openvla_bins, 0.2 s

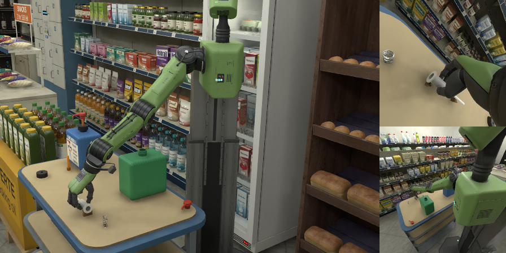R -395 286 1607, 0 82 58, -81 34 -48, 19, tips 15 30 124, 23 65 125, 6 65 125, -10 40 62. Base. Camera 801, 2 -96 -29

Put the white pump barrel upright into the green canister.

129 112 123 129 134 131 13 128 128 128 128 128 128 128 128 128 128 128 127 128 128 128
